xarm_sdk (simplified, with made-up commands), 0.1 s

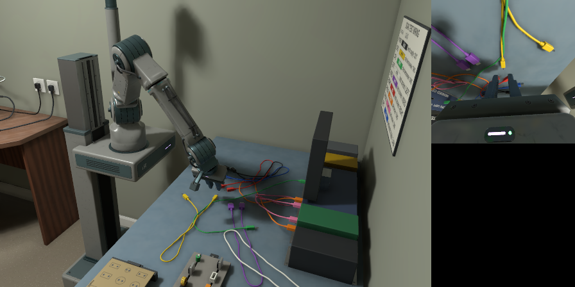R 491 -114 64, 2 51 -86, -100 4 0, 21. Base. Camera 838 -1073 710, -31 85 -43, 93 36 3
arm.set_servo_cartesian([491.5, -114.0, 63.9, -179.8, 30.7, -92.3])
arm.set_gripper_position(160)
base.move(0.0, 0.0, 0.0)

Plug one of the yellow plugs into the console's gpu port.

arm.set_servo_cartesian([490.7, -114.4, 51.9, -180.3, 29.7, -93.1])
